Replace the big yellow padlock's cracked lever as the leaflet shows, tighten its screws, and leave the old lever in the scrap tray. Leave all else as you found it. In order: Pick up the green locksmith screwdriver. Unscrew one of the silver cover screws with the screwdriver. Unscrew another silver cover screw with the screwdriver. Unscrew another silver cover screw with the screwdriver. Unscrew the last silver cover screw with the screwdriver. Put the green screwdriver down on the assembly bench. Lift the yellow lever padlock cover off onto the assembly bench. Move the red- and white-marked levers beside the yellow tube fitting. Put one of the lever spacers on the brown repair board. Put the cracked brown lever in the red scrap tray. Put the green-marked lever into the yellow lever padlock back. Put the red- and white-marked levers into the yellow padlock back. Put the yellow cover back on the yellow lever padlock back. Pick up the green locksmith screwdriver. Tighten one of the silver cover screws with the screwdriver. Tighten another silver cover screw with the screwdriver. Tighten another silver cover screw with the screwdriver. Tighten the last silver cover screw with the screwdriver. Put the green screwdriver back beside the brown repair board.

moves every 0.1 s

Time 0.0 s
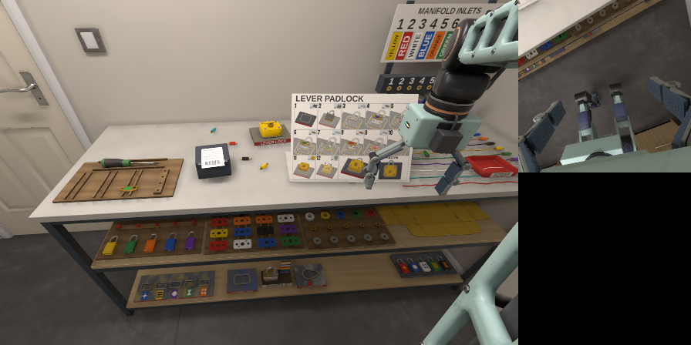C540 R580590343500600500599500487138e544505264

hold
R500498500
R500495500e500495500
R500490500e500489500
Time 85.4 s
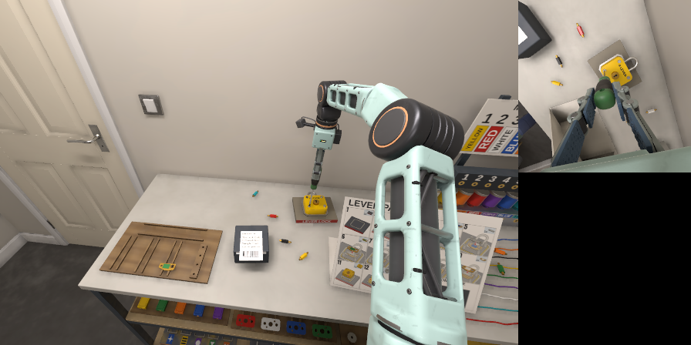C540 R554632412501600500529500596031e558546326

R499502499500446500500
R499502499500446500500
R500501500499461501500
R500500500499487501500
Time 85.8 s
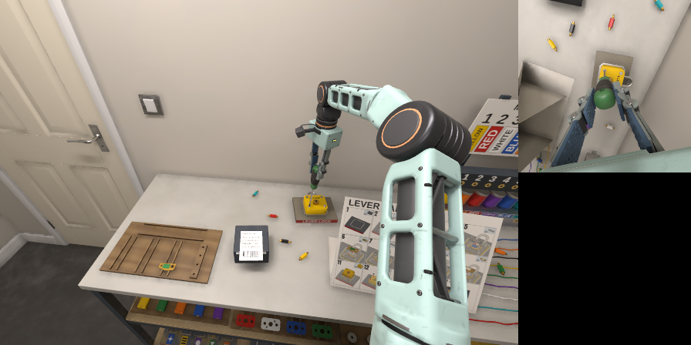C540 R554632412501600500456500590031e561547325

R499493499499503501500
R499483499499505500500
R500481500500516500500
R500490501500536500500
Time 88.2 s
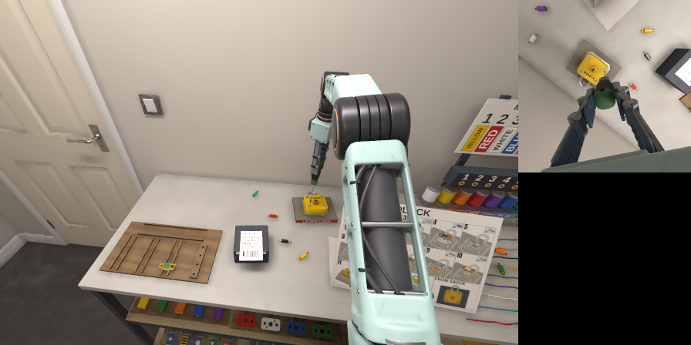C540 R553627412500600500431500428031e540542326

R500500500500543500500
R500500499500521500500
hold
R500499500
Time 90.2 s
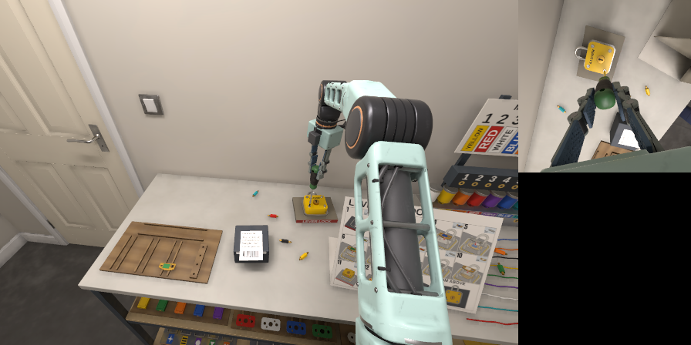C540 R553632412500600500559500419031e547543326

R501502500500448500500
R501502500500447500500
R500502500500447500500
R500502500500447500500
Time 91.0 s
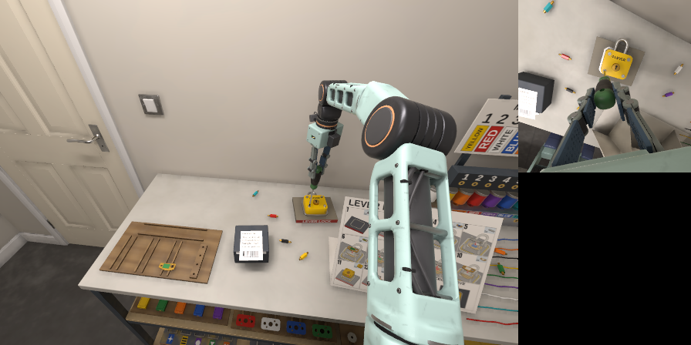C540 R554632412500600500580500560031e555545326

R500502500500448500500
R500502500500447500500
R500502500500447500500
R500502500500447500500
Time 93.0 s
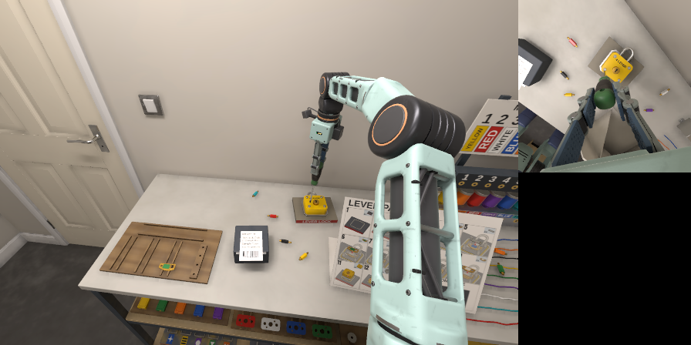C540 R553627412500600500567500574031e557545325

R500499500500554500500
R500499500500556500500
R500500500499555500500
R500500500500555500500
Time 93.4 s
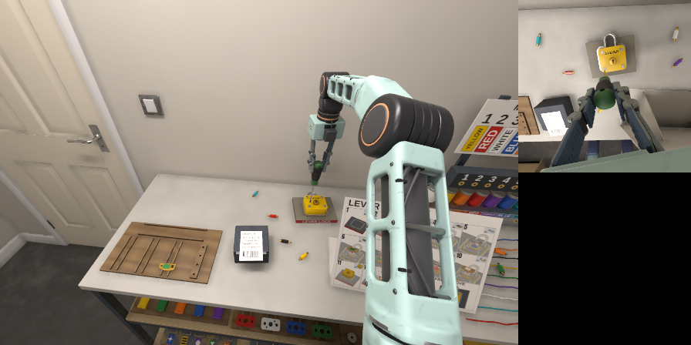C540 R553627412500600500599500511031e553543325

R500500501500556500500
R500499500500555500500
R500499500500555500500
R501500500500555500500
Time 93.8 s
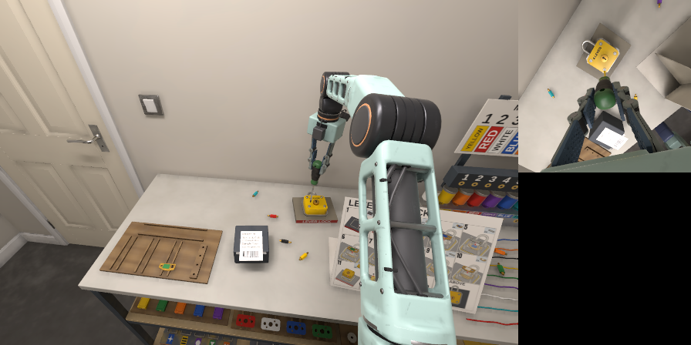C540 R553627412500600500567500426031e548543325

R500500500500555500500e494500500
R500500500500555500500
R500500500500555500500
R500499500500556500500
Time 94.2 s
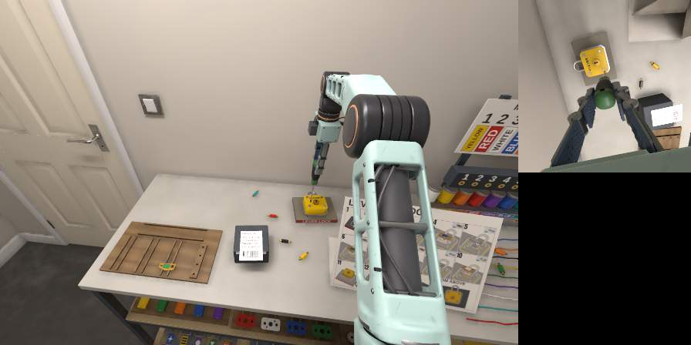C540 R554626412500600500501500400031e545542325

R500500500500556500500
R500500500500551500500
R500500500500532500500
R500500500500511500500
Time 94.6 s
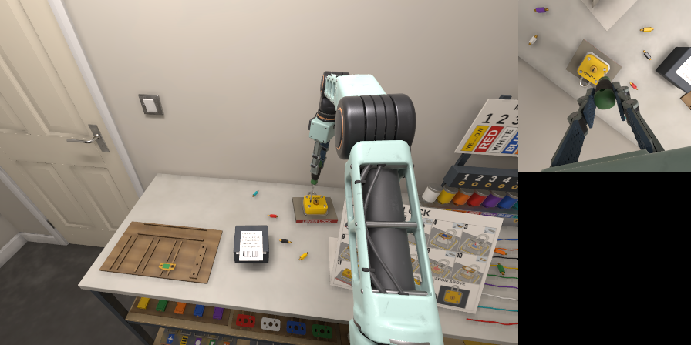C540 R553626412500600500436500424031e541542325

hold
hold
R499507500500507500500
R499515500500514500500
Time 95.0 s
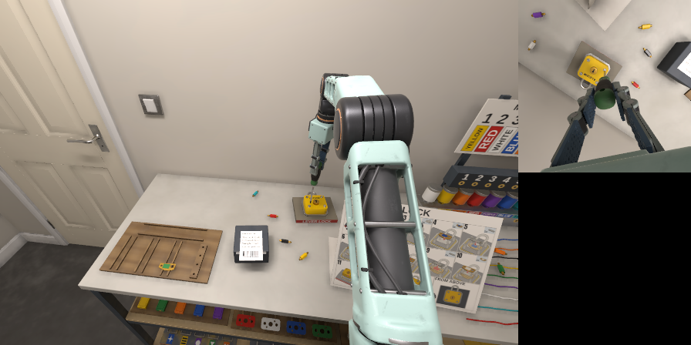C540 R553629412500600500430500429031e541543326

R499515500500510500500
R500509499500500500500
R500504499500478500500
R500502499500458500500
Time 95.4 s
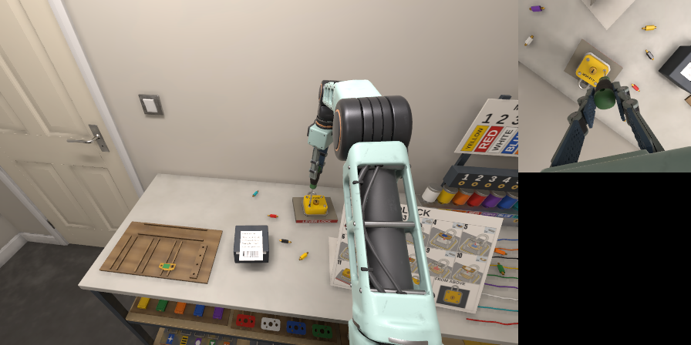C540 R553632412501600501443501418031e541543326

R500501500500449500500
R501501500499447500500
R501501500499446500500
R501501499500447500500
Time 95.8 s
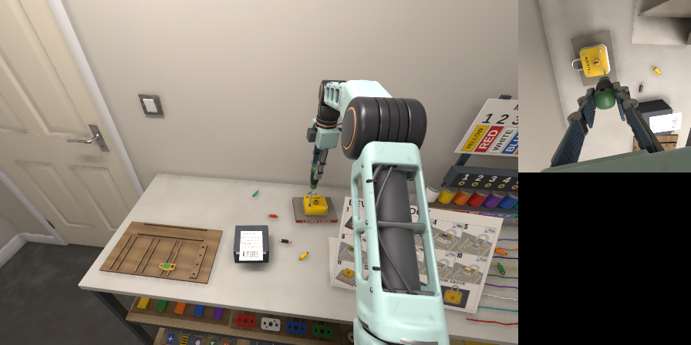C540 R553632412500600500518500402031e545543326

R500501499500447500500
R500501500500446500500
R500501500499447500500
R500501500500447500500
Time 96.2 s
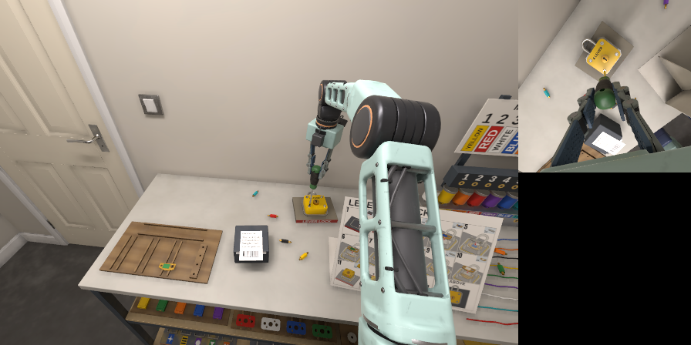C540 R553632412500600500583500445031e549544326

R500501500500446500500e514503500
R500501500500447500500
R501501500500447500500
R500502500500447500500
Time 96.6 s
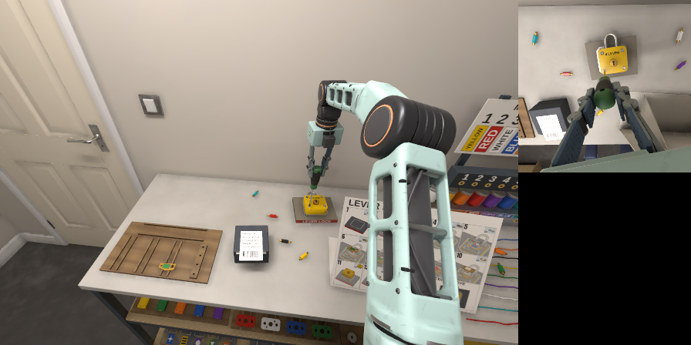C540 R553632412500600500598500522031e554544325

R500502500500447500500
R500502500500446500500
R500502500500447500500
R499502500500446500500
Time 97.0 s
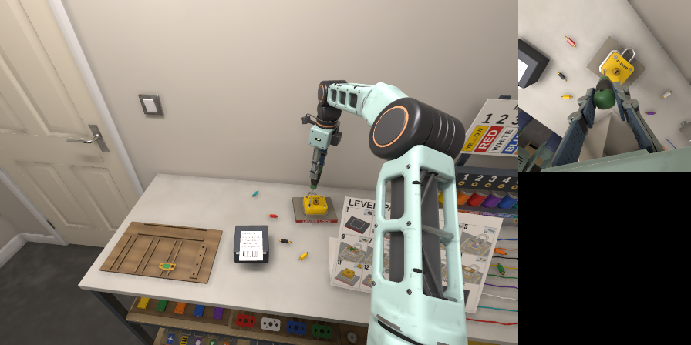C540 R553632412500600500559500581031e558546325

R499502500500448500500
R500502500500447500500
R500502500500447500500
R500502500499447500500
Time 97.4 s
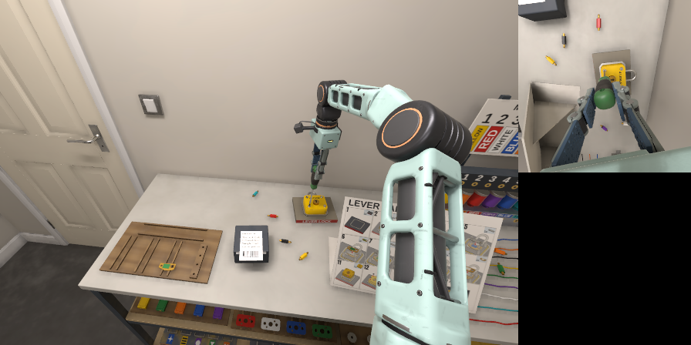C540 R553632412501600501484500599031e561547325

R499502500499446500500
R500501500500450501500
R500501500500469501500
Re505505501
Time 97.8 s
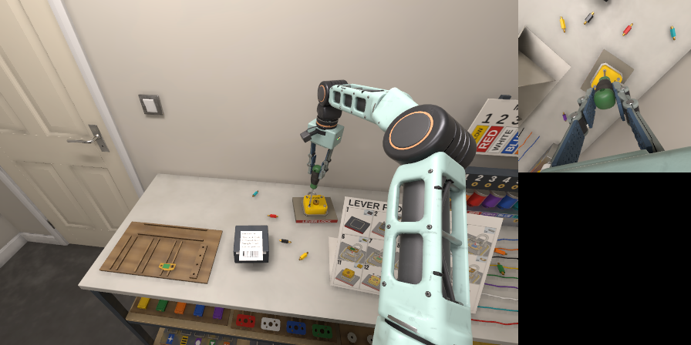C540 R554632412500600501425500566031e564549325

hold
hold
hold
R499492499500504500500
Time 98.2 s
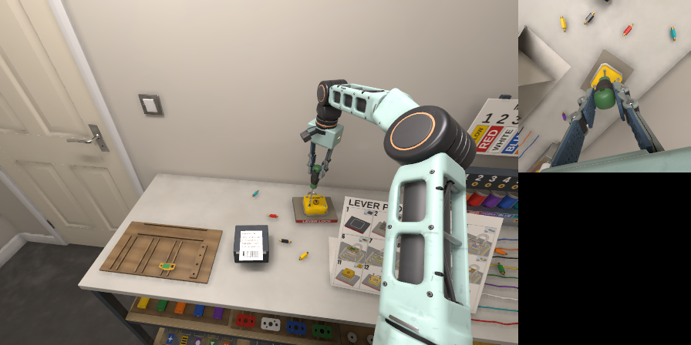C540 R553632412501600500426500567031e565549325

R499483501500508500500
R499485507500513500500
R500494515501518501500
R500500520501520500500
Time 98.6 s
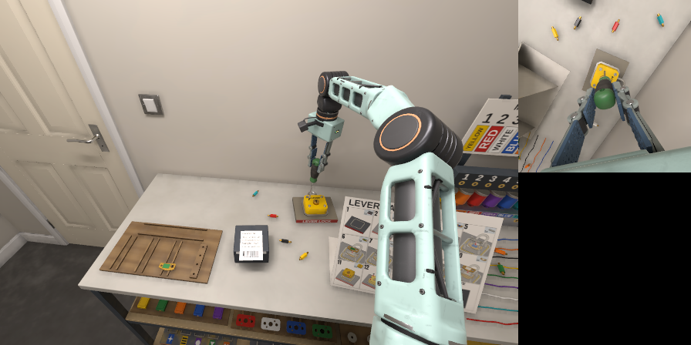C540 R553627416500600501443499582031e562551327

R500500519501519500500
R499500518502518500500
R500500518502521500500
R500500512501533500500
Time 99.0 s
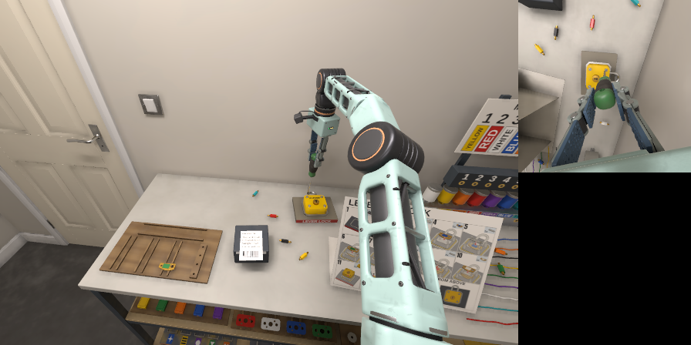C540 R553627423500600503472498596031e555560333

R499500504500544501500
R500499500500549501500
R500499500500551502500
R500500500500550502500
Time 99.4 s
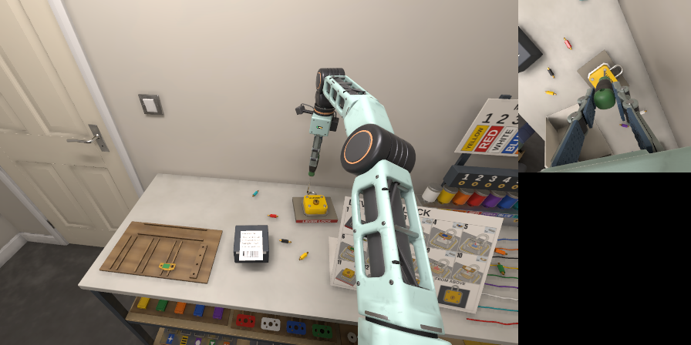C540 R553627424500600503535497594031e553561334

R500500500500550501500
R500500499500550501500
R500500500500551502500
R500499500500550502500
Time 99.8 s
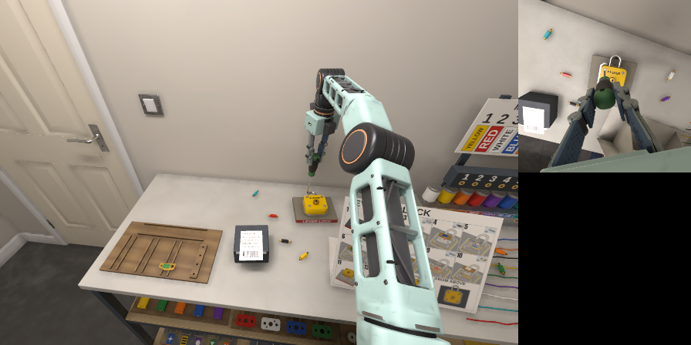C540 R553627424500600503594499535031e551560334

R500499500500551502500
R500500500500551501500
R500500500500550501500
R500500500500550502500e501499500
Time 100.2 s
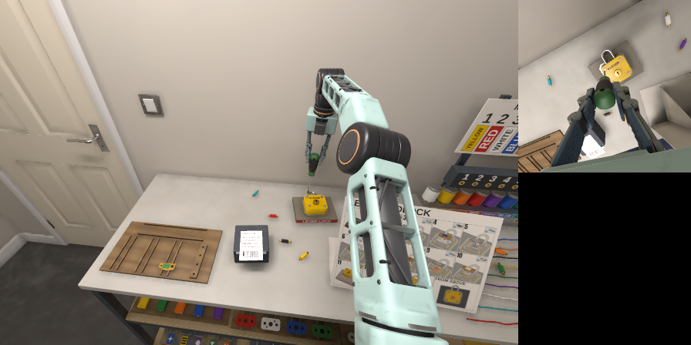C540 R553627424501600503591501460031e550559334

R500500499500550502500
R501500499500550502500
R500499500500550502500
R500499501500551502500
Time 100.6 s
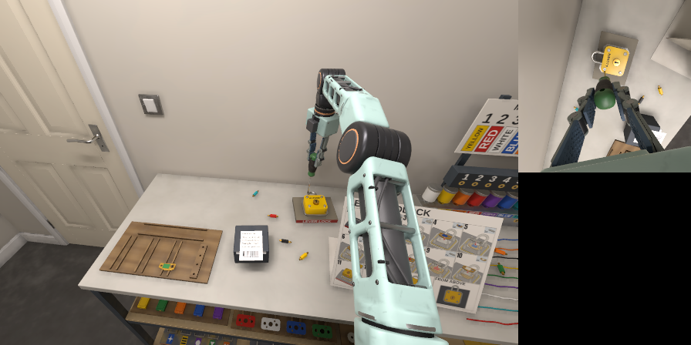C540 R553627424500600503547503412031e549558334

R500500501500547501500
R500500500500529501500
R500499500500510500500
R501499500
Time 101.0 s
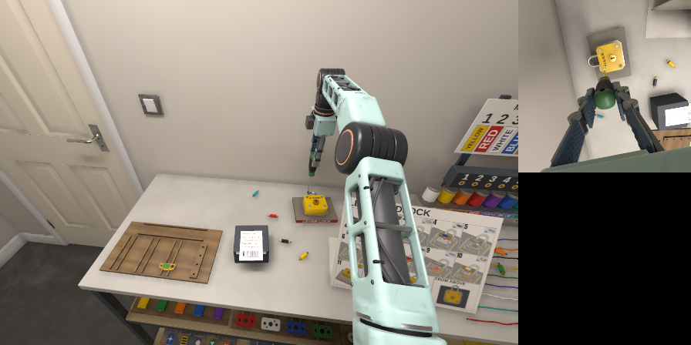C540 R553627424500600503503503400031e548558334

R500500500500500500500
R500502500500501500500
R500508500500503500500
R500515500500505500500
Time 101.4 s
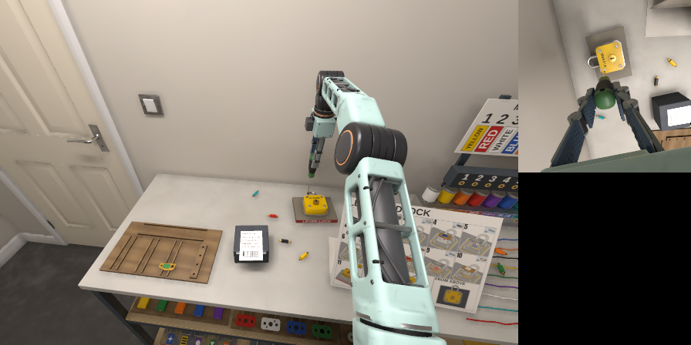C540 R553629424500600503501503400031e548559334

R500515500
R501510500500497500500
R501504499500478500500
R500502499500457499500
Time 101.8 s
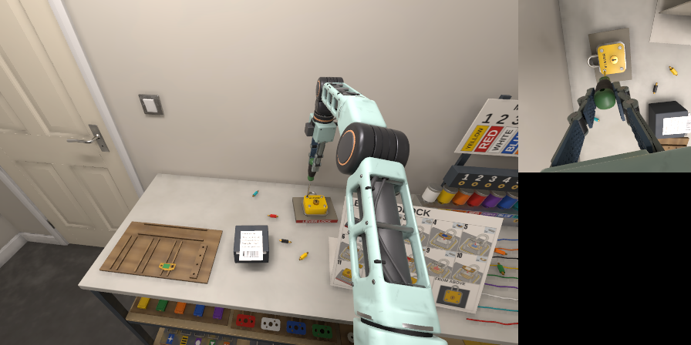C540 R553633424500600503521503402031e549559334

R500502500500448498500
R500502500500446498500
R500502500500446498500
R500502500500445498500
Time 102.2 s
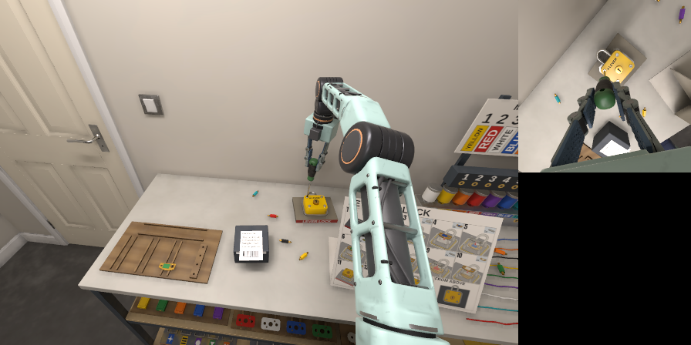C540 R553633424500600503586501448031e551559334

R500502501500445498500
R500502501500445498500
R500502500500445498500
R500502500500445498500e508503501
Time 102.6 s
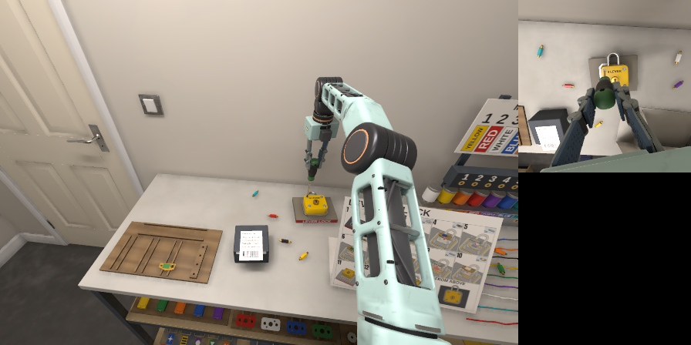C540 R553633424501600503596498528031e552560334

R500502500500446498500
R501502501500445499500
R501502501500446499500
R500502501500446498500
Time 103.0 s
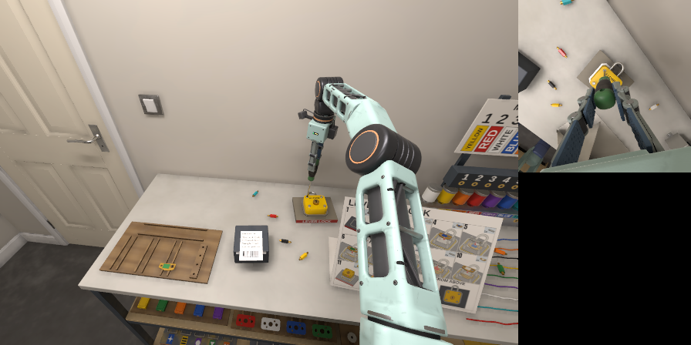C540 R553633424500600503545497589031e555561334

R499502500500445498500
R500502500500446498500
R500502500500445499500
R500502500500445499500
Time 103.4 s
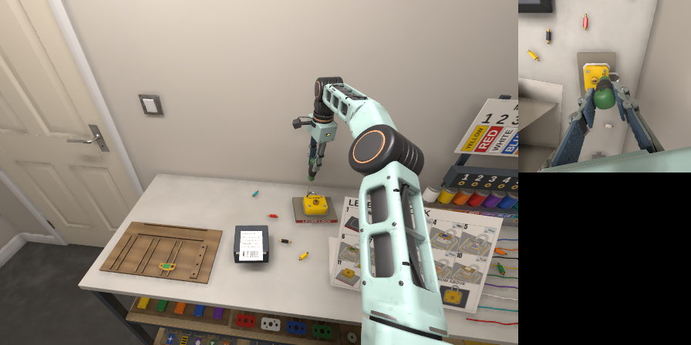C540 R553633424501600503475497597031e556561334

R500502500500446498500
R499502500500449498500
R500501500
R500498500499497500500
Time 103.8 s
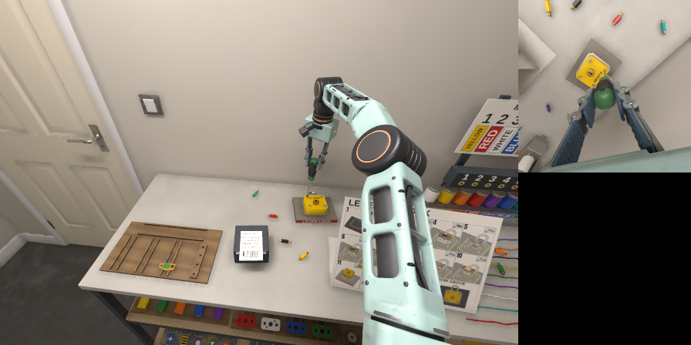C540 R553633424501600504422498562031e557562333

R500489500499505501500
R500481500500508501500
R500485500500525501500
R500494500500544501500
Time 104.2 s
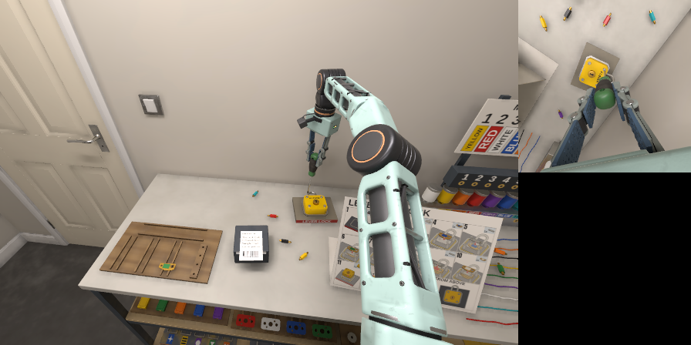C540 R553627424500600503443497582031e555561334

R499500500500554501500
R500499500500555502500e499500500
R500499500500555502500
R500501500499554502500
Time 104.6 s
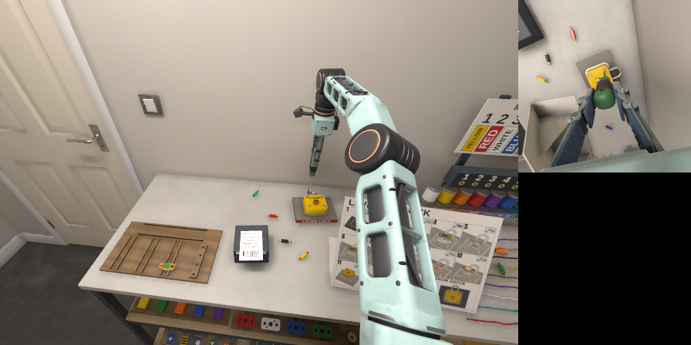C540 R553627424501600503521497598031e554561334

R499500500500555502500
R500500499500556502500
R501499499500555502500
R500500500500556502500
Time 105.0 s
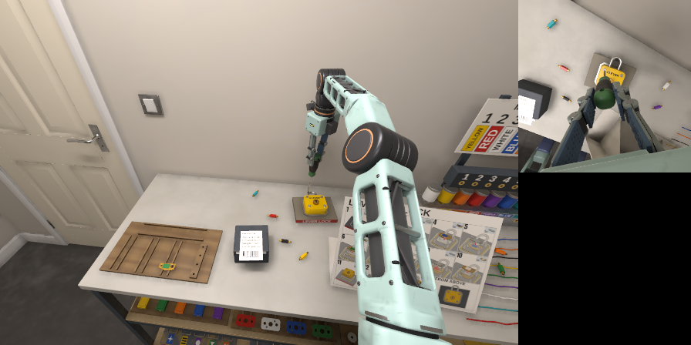C540 R553627424500600503582498558031e553560334

R499500500500555502500
R500499500500555502500
R501499500500556502500
R500500500499555502500
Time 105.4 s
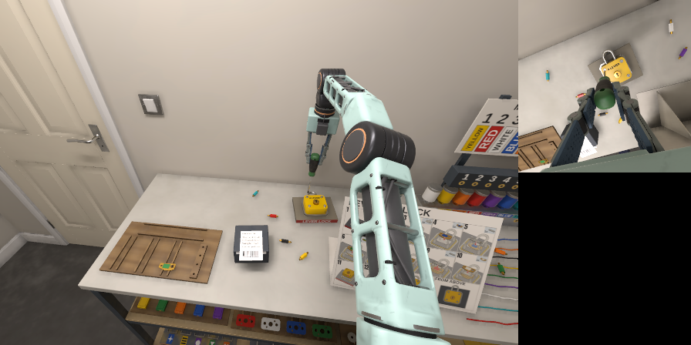C540 R553627424500600503595501468031e551559334

R500500500499555502500e499502501
R500500500500554502500
R501500500500555502500
R500499500500556502500
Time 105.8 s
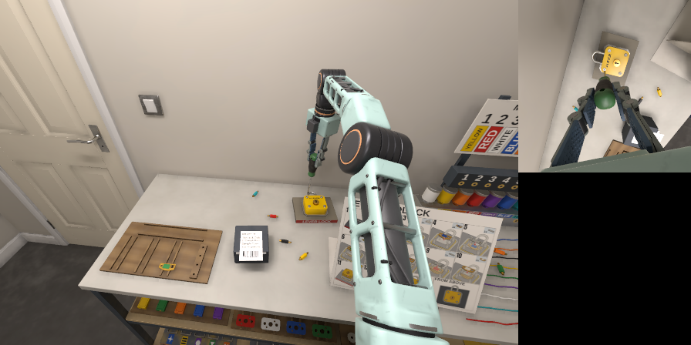C540 R553628424499600503540503408031e550559334

R499500500500555501500
R500500500500556501500
R500499500500554502500
R500499500500551502500
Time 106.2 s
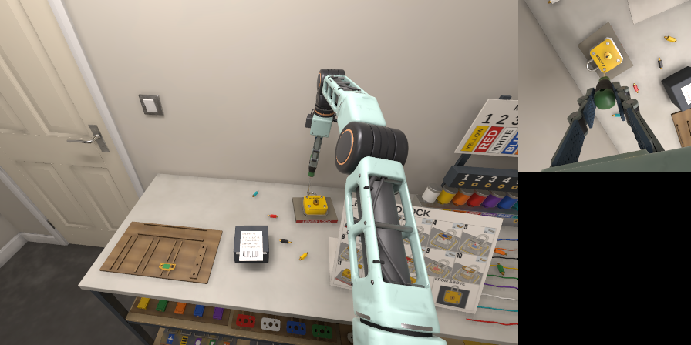C540 R553628424500600503460503409031e548558334

R500500500500532501500
R500500500500512500500
hold
hold
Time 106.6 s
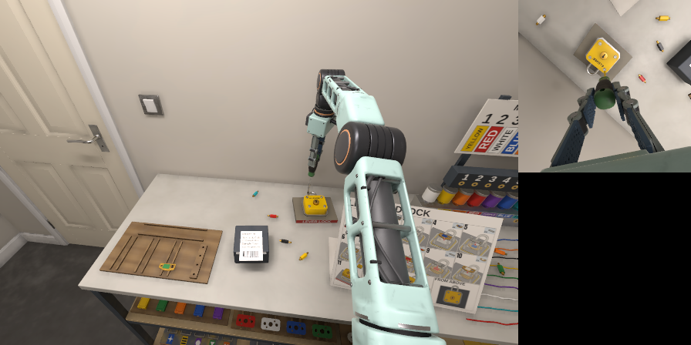C540 R553628424500600503442503418031e547558334

R501507500500507500500
R501514500500513501500
R500514500500510501500
R500509500500500500500
